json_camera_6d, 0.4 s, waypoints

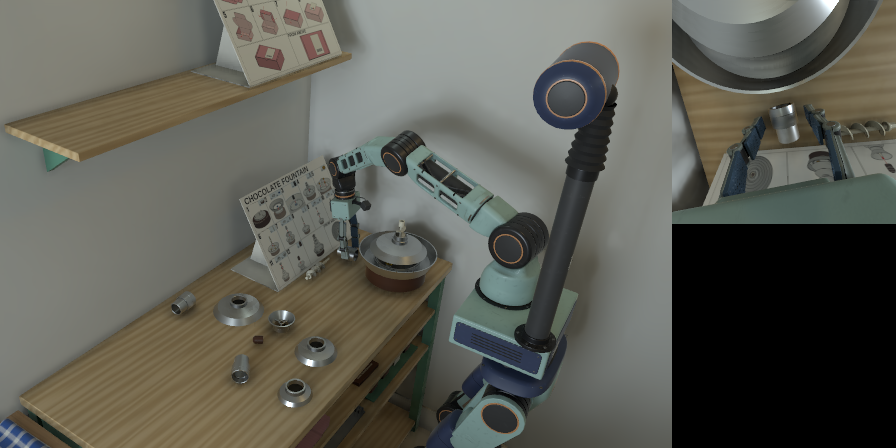R 46 75 2024, 9 90 43, -43 43 -80, 70. Base. Camera 1897, 6 -87 -50
{"arm": {"position": [0.046, 0.075, 2.024], "rotation": [0.899, 0.109, -0.425, -0.428, 0.426, -0.797], "gripper": 0.070}, "base": [0.000, 0.000, 0.000]}

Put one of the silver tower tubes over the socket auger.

{"arm": {"position": [0.045, 0.084, 2.029], "rotation": [0.899, 0.112, -0.423, -0.428, 0.428, -0.796], "gripper": 0.070}, "base": [0.000, 0.000, 0.000]}
